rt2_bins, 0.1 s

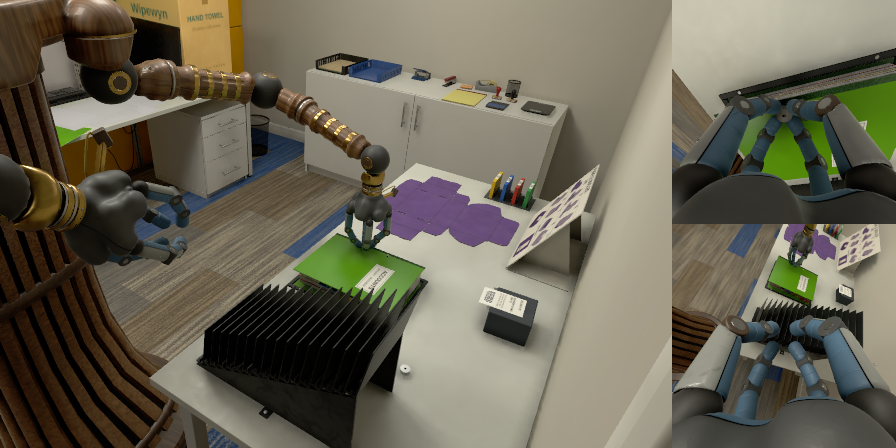R 534 -142 469, 14 78 -61, 86 -40 -31, 28, tips 0 -23 178, 24 1 179, 0 24 179, -23 0 179. L 691 532 80, -1 0 -100, 95 32 -1, 18, tips 0 19 179, 19 0 179, 0 -19 179, -19 0 178. Base. Camera 988 -654 896, -27 81 -53, 93 35 6

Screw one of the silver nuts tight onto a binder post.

0 128 128 128 128 128 128 219 128 128 128 128 128 128 128 128 128 128 128 128 128 128 128 128 127 102 251 128 130 129 131 127 130 128 125 130 125 127 130 128 128 128
